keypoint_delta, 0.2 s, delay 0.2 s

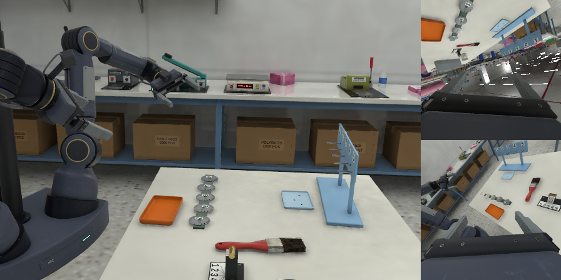R -246 217 910, 50 51 70, 57 42 -70, 110. L -88 271 1491, 65 31 -69, 75 -40 53, 110. Base. Camera 566, 0 28 96, 100 -2 0

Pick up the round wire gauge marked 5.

R500500500 L500500500500500500500500500 B514494501
